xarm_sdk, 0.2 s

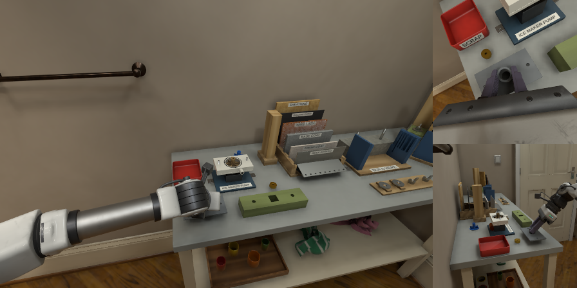R 654 -200 849, 54 -34 -77, -53 -85 1, 28. Camera 250 -40 1341, 75 -38 -54, -45 -89 0
arm.set_servo_cartesian([654.2, -200.0, 848.6, 179.4, -39.4, -31.4])
arm.set_gripper_position(215)

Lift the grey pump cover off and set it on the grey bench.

arm.set_servo_cartesian([653.8, -199.6, 845.8, 179.4, -39.2, -31.3])
arm.set_gripper_position(0)
